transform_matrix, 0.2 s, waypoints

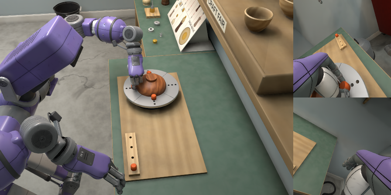R 406 -265 262, 0 0 -100, 100 0 0, 96, tips 15 -12 123, 21 106 124, 4 106 125, -13 107 122. L 422 316 80, 0 0 -100, -25 97 0, 8, tips 15 -30 124, 16 -61 125, 7 -45 62, -10 -43 56. Base. Camera 564 -655 949, -6 72 -70, 100 9 0
right matrix: -0.001 1.000 0.000 0.406 1.000 0.001 0.000 -0.265 0.000 0.000 -1.000 0.262; gripper: 0.096; thumb: 0.015 -0.012 0.123; index: 0.021 0.106 0.124; middle: 0.004 0.106 0.125; ring: -0.013 0.107 0.122
left matrix: -0.969 -0.247 0.000 0.422 -0.247 0.969 -0.001 0.316 0.000 -0.001 -1.000 0.080; gripper: 0.008; thumb: 0.015 -0.030 0.124; index: 0.016 -0.061 0.125; middle: 0.007 -0.045 0.062; ring: -0.010 -0.043 0.056
base: 0.000 0.000 0.000

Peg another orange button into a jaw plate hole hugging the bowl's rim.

left matrix: -0.969 -0.246 0.000 0.422 -0.246 0.969 -0.001 0.315 0.000 -0.001 -1.000 0.080; gripper: 0.000; thumb: 0.016 -0.033 0.123; index: 0.017 -0.058 0.124
